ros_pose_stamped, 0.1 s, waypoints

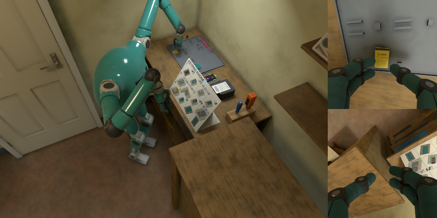R 391 -256 1236, 26 2 -97, -23 97 -4, 22, tips 0 -20 145, 12 19 146, -12 19 147. L 164 584 893, -17 20 -97, 60 -75 -26, 24, tips 0 21 145, 12 -20 147, -12 -20 147. Base. Camera 669 -943 2275, -23 53 -82, 93 35 -3
right_pose: {position: {x: 0.3911, y: -0.2558, z: 1.2361}, orientation: {x: -0.119, y: 0.984, z: -0.005, w: 0.132}}
right_gripper: {position: 0.0220}
right_thumb: {thumb_x: 0.0000, thumb_y: -0.0200, thumb_z: 0.1454}
right_index: {index_x: 0.0115, index_y: 0.0193, index_z: 0.1461}
right_middle: {middle_x: -0.0115, middle_y: 0.0190, middle_z: 0.1465}
left_pose: {position: {x: 0.1642, y: 0.5844, z: 0.8928}, orientation: {x: -0.935, y: -0.330, z: 0.046, w: 0.123}}
left_gripper: {position: 0.0240}
left_thumb: {thumb_x: 0.0000, thumb_y: 0.0212, thumb_z: 0.1455}
left_index: {index_x: 0.0115, index_y: -0.0198, index_z: 0.1468}
left_middle: {middle_x: -0.0115, middle_y: -0.0199, middle_z: 0.1469}
base: {forward: 0.0000, left: 0.0000, turn_left: 0.000}

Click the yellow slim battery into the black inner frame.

right_pose: {position: {x: 0.3916, y: -0.2553, z: 1.2362}, orientation: {x: -0.120, y: 0.984, z: -0.009, w: 0.132}}
right_gripper: {position: 0.0216}
right_thumb: {thumb_x: 0.0000, thumb_y: -0.0196, thumb_z: 0.1455}
right_index: {index_x: 0.0115, index_y: 0.0187, index_z: 0.1463}
right_middle: {middle_x: -0.0115, middle_y: 0.0192, middle_z: 0.1466}
left_pose: {position: {x: 0.1510, y: 0.5928, z: 0.8806}, orientation: {x: -0.936, y: -0.325, z: 0.050, w: 0.124}}
left_thumb: {thumb_x: 0.0000, thumb_y: 0.0213, thumb_z: 0.1455}
left_index: {index_x: 0.0115, index_y: -0.0198, index_z: 0.1467}
left_middle: {middle_x: -0.0115, middle_y: -0.0200, middle_z: 0.1469}
base: {forward: 0.0000, left: 0.0007, turn_left: 0.000}
